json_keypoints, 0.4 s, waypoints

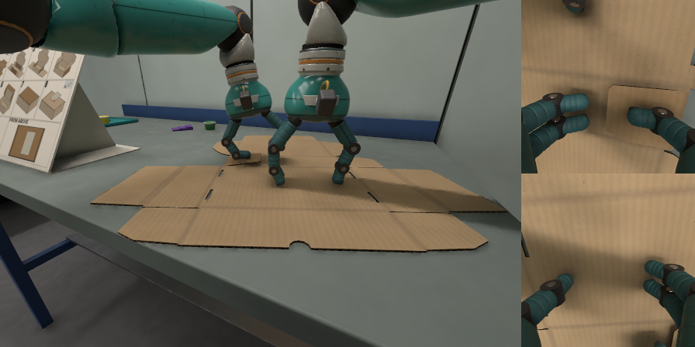R 522 -52 19, 0 1 -100, -2 100 1, 77, tips 0 -47 145, 12 47 146, -12 47 146. L 626 33 13, -5 -21 -98, -4 98 -21, 36, tips 0 27 128, 12 -26 130, -12 -26 131. Base. Head 4 22. Camera 194 6 152, 92 6 -38, 6 -100 0
{"right": {"points": [521.6, -53.6, 138.5, 522.8, -100.5, 18.0, 521.4, -4.1, 19.1], "thumb": [0.0, -46.8, 145.1], "index": [11.5, 46.9, 146.1], "middle": [-11.5, 46.6, 146.1]}, "left": {"points": [631.6, 59.1, 129.8, 624.9, 60.6, 6.8, 627.3, 6.3, 18.6], "thumb": [0.0, 26.9, 127.8], "index": [11.5, -25.8, 130.4], "middle": [-11.5, -25.8, 130.7]}, "base": [0.0, 0.0, 0.000], "head": [0.062, 0.387]}

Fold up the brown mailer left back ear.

{"right": {"points": [522.5, -56.4, 128.6, 522.7, -103.4, 7.8, 521.2, -5.0, 9.6], "thumb": [0.0, -47.9, 145.6], "index": [11.5, 46.9, 146.3], "middle": [-11.5, 47.1, 146.4]}, "left": {"points": [632.3, 58.3, 146.4, 625.8, 61.6, 23.4, 628.2, 6.4, 34.7], "thumb": [0.0, 27.9, 129.8], "index": [11.5, -25.5, 130.7], "middle": [-11.5, -26.6, 130.8]}, "base": [0.1, -0.1, 0.000], "head": [0.060, 0.384]}
